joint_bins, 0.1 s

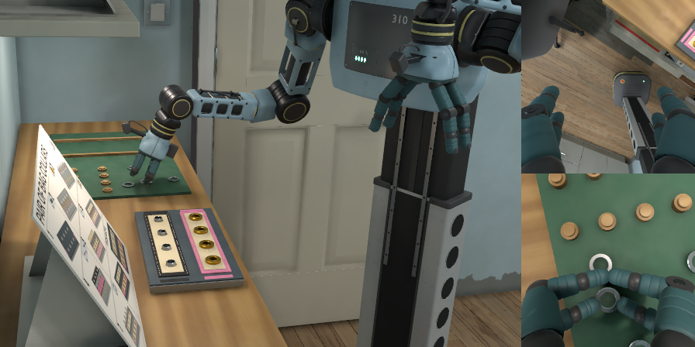R joints -21 21 27 110 17 -76 117, 363 -505 879, 31 -28 -91, -68 -74 -1, 0, tips 19 -6 109, 19 7 108, -19 17 108, -19 -18 109. L joints 126 65 -110 109 108 -98 133, 431 289 1209, 0 0 -100, 0 -100 0, 112, tips 19 66 131, 19 -66 131, -19 -66 131, -19 66 131. Torso joints 817. Base. Camera 1326 813 1494, -68 -65 -34, -70 71 5

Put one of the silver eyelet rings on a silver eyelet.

130 131 122 134 129 123 128 1 128 128 128 128 128 128 128 128 128 128 128 128 128 128 128 128 128 128 128 255 128 128 128 128 128 128 128 128 128 128 128 128 128 128 128 128
